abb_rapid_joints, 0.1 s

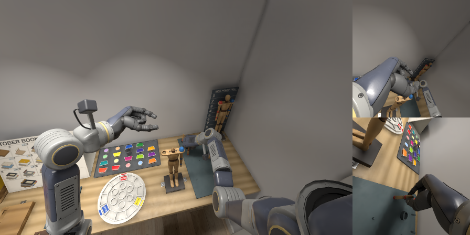R joints 5 29 11 53 34 -65 -102, 590 -203 890, 30 -11 -95, 35 94 0, 0, tips 15 35 124, 16 54 125, 7 45 63, -10 43 56, -22 42 51. L joints 17 32 -27 125 46 -82 66, 436 -13 1321, 0 -91 -42, -100 0 0, 20, tips 15 -22 124, 15 -71 126, 7 -43 74, -10 -40 66, -21 -39 60. Torso joints 767. Base. Camera 115 -18 1634, 71 -16 -69, -21 -98 0
T_ROB_R: MoveAbsJ [5.2,29.2,10.8,52.9,33.9,-64.7,-101.8], vmax, fine, tool0;
T_ROB_R: g_MoveTo 0.0;
T_ROB_R: Set_thumb [15.1,35.5,123.8];
T_ROB_R: Set_index [16.2,54.5,125.4];
T_ROB_R: Set_middle [6.7,45.5,62.9];
T_ROB_R: Set_ring [-9.9,42.9,56.0];
T_ROB_R: Set_little [-21.9,41.6,50.7];
T_ROB_L: MoveAbsJ [17.2,32.5,-27.2,125.0,46.5,-81.7,65.9], vmax, fine, tool0;
T_ROB_L: g_MoveTo 19.8;
T_ROB_L: Set_thumb [15.2,-22.4,124.3];
T_ROB_L: Set_index [15.3,-71.1,125.7];
T_ROB_L: Set_middle [6.7,-43.3,74.2];
T_ROB_L: Set_ring [-10.0,-39.9,65.8];
T_ROB_L: Set_little [-21.4,-39.2,59.6];
Set_torso [767.4];
Set_base [0.0,0.0,0.0];

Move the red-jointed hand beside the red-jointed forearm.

T_ROB_R: MoveAbsJ [5.3,29.3,10.8,51.6,34.3,-63.8,-102.6], vmax, fine, tool0;
T_ROB_R: Set_thumb [15.9,47.9,119.7];
T_ROB_R: Set_index [18.1,42.0,120.7];
T_ROB_R: Set_middle [6.7,45.0,63.0];
T_ROB_R: Set_ring [-10.3,42.3,56.2];
T_ROB_R: Set_little [-21.3,41.2,51.0];
T_ROB_L: Set_thumb [15.1,-22.2,124.3];
T_ROB_L: Set_index [14.9,-71.1,124.9];
T_ROB_L: Set_middle [6.6,-43.4,74.4];
T_ROB_L: Set_ring [-10.1,-39.9,65.1];
T_ROB_L: Set_little [-21.1,-39.2,59.6];
